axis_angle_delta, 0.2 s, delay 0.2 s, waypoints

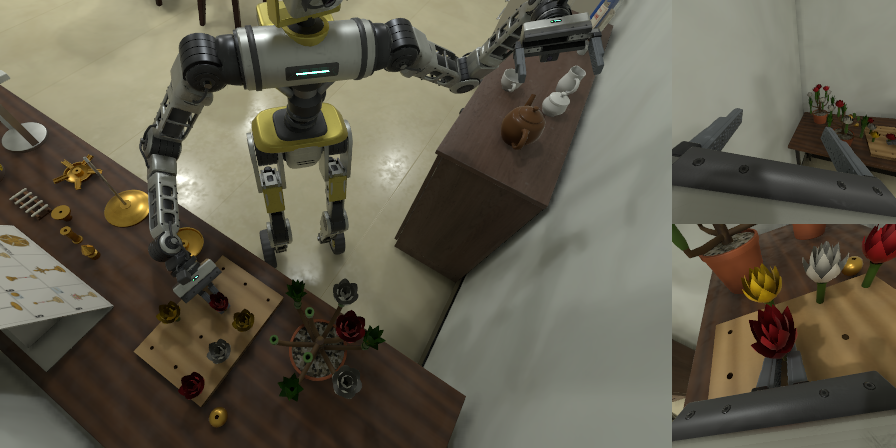R 446 -314 39, 69 46 -56, 56 -83 0, 10. L 319 421 559, 91 -41 -10, -42 -83 -36, 110. Base. Camera 733 -157 918, -45 20 -87, 26 96 8

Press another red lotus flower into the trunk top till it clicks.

right position: 0.4 0.8 5.2; gripper: 0.6
left position: 0.0 0.0 0.0
base: 0.0 0.0 0.0
